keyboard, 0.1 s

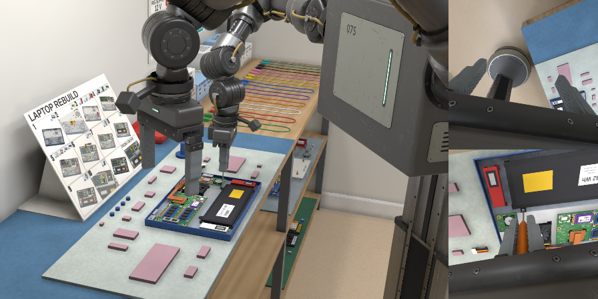R 28 676 1573, 0 100 0, -19 0 -98, 14. L -68 395 881, 0 100 0, -62 1 79, 110. Base. Camera 766, 2 37 93, 100 -4 0

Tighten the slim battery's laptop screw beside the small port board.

R> q13 x14
